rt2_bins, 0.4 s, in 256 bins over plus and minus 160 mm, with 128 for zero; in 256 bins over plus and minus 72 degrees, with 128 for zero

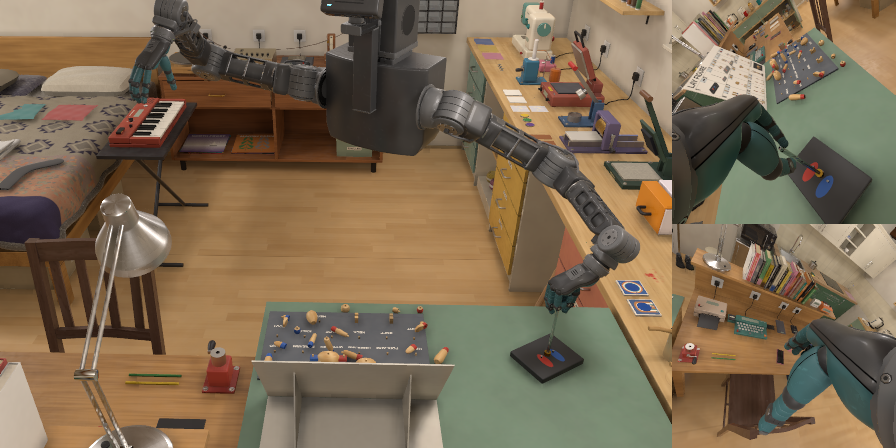R 477 -433 609, 0 0 -100, 100 0 0, 96, tips 15 -12 123, 21 106 124, 4 106 125, -13 107 122. L 270 661 175, 2 0 -100, -63 78 -1, 9, tips 15 -30 124, 15 -64 125, 6 -45 71, -10 -40 65. Base. Camera 1622 820 1186, -73 -44 -52, -52 86 0

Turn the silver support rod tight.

0 128 128 128 128 128 128 0 128 128 128 128 128 128 128 128 128 128 128 128 128 128 128 126 129 208 235 128 127 128 128 128 128 128 129 130 128 128 128 128 128 128
